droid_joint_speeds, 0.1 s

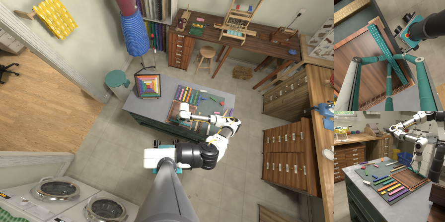R joints 46 50 -83 131 59 -89 -22, 339 -149 39, -13 0 -99, -19 98 3, 22, tips 0 -17 198, 18 10 199, -14 7 198. Torso joints 486. Base. Camera 32 -9 1165, 36 0 -93, -1 -100 0

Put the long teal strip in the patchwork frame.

[-0.06, 0.06, 0.00, 0.03, -0.07, 0.12, -0.04, 0.96, 0.000, 0.000, 0.000, 0.000, 0.000, 0.000, 0.000, 0.000, 0.000, 0.000, 0.000, 0.000, 0.00]
